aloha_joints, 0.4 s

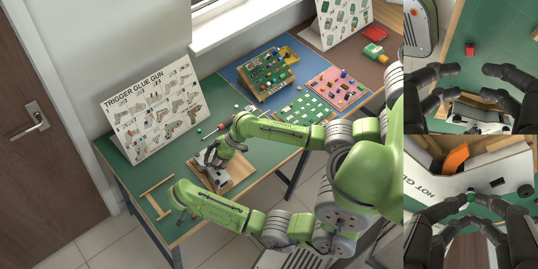R joints -24 -15 58 51 33 -79 -90, 533 53 823, 34 34 -88, -70 71 1, 6, tips 18 -11 146, 18 11 146, -18 4 146, -18 -7 146. L joints 14 -10 40 65 58 -120 -143, 475 223 785, 4 -29 -96, 99 16 0, 25, tips 19 21 131, 18 -20 131, -18 -20 131, -18 20 130. Torso joints 739. Base. Camera 122 643 2009, 36 -46 -81, -80 -61 0
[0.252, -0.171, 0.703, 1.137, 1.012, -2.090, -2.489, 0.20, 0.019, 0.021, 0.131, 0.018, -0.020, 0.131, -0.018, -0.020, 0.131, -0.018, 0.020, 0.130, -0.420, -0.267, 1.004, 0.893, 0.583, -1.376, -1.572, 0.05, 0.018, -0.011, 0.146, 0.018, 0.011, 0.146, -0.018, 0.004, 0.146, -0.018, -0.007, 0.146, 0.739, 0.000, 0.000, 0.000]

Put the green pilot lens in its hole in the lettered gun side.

[0.252, -0.171, 0.703, 1.137, 1.012, -2.090, -2.489, 0.20, 0.019, 0.020, 0.131, 0.018, -0.021, 0.131, -0.018, -0.021, 0.131, -0.018, 0.020, 0.131, -0.420, -0.261, 0.986, 0.887, 0.576, -1.354, -1.584, 0.00, 0.018, 0.004, 0.139, 0.018, -0.009, 0.136, -0.018, -0.017, 0.134, -0.018, 0.015, 0.135, 0.739, 0.000, 0.000, 0.000]
